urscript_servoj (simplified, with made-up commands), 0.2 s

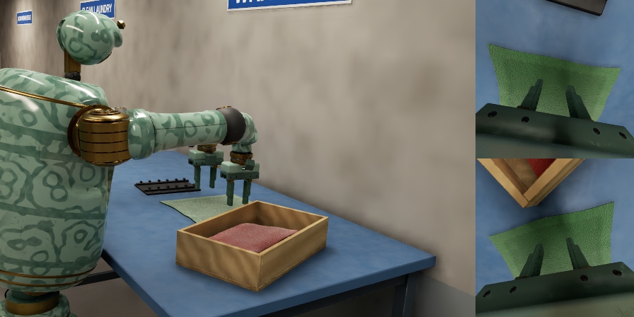R joints 105 1 -109 54 -102 92 -61, 599 -18 63, -1 0 -100, -99 10 2, 44. L joints 89 27 -77 68 114 -113 -19, 615 194 61, 0 0 -100, 99 -11 0, 44. Torso joints 260. Base. Camera -305 -1223 496, 58 79 -20, 81 -58 6
right: servoj([1.8334, 0.0178, -1.9097, 0.9445, -1.7770, 1.6102, -1.0691])
right: rq_move(154)
left: servoj([1.5455, 0.4679, -1.3371, 1.1912, 1.9925, -1.9809, -0.3367])
left: rq_move(152)
set_torso([0.260])
set_base([0.000, 0.000, 0.0000])

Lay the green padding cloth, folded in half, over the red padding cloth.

right: servoj([1.7731, 0.0016, -1.9207, 0.8965, -1.7878, 1.5600, -1.1037])
left: servoj([1.4927, 0.4595, -1.3310, 1.1659, 1.9232, -1.9116, -0.3531])
set_base([0.000, 0.000, 0.0005])
